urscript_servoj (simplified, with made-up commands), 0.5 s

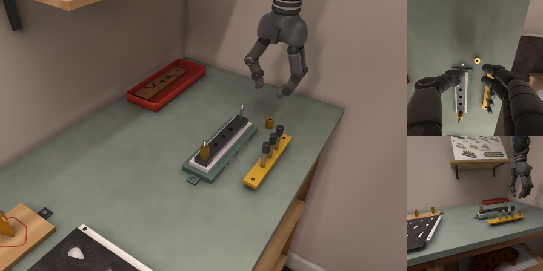R joints 144 41 -142 98 -75 35 -66, 756 -415 990, -1 -1 -100, -94 -34 1, 36, tips 0 -34 177, 15 24 178, -15 25 178. Torso joints 464. Base. Camera 297 172 1403, 60 -50 -62, -61 -79 4
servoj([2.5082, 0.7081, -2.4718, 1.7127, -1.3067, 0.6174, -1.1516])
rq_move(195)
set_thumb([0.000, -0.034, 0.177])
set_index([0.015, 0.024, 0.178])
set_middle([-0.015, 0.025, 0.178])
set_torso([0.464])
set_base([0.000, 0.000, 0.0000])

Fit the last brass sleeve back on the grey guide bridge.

servoj([2.4427, 0.7437, -2.4699, 1.7455, -1.2596, 0.5497, -1.1124])
rq_move(234)
set_thumb([0.000, -0.021, 0.175])
set_index([0.015, 0.018, 0.176])
set_middle([-0.015, 0.019, 0.177])
set_base([0.000, 0.000, -0.0002])
